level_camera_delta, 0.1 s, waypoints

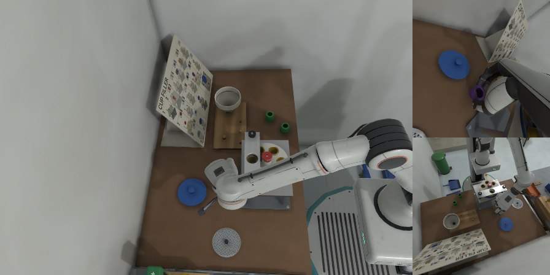R -46 1123 497, 17 98 8, -44 0 90, 43, tips 22 34 176, 33 99 178, 9 98 178, -14 58 82, -30 58 74. Base. Camera 1173, -8 84 54, 100 10 0

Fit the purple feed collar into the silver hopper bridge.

R500461501500502500486t500510498i499495499m500494499r499500499l501500499 B500500500
